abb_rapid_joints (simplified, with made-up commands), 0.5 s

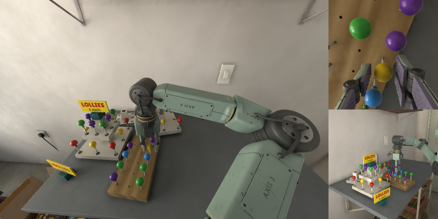R joints 31 110 -65 125 -59 97 66, 492 209 94, 0 0 -100, 57 -82 0, 34. Torso joints 582. Base. Camera 238 35 472, 77 33 -54, 39 -92 0
MoveAbsJ [31.2,109.8,-65.0,125.3,-59.1,97.4,65.8], v10, fine, tool0;
g_MoveTo 34.2;
Set_torso [581.6];
Set_base [0.0,0.0,0.0];

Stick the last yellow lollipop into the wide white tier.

MoveAbsJ [31.1,109.7,-65.1,125.3,-59.4,97.4,65.9], v10, fine, tool0;
g_MoveTo 19.2;
Set_base [-0.2,0.0,0.0];
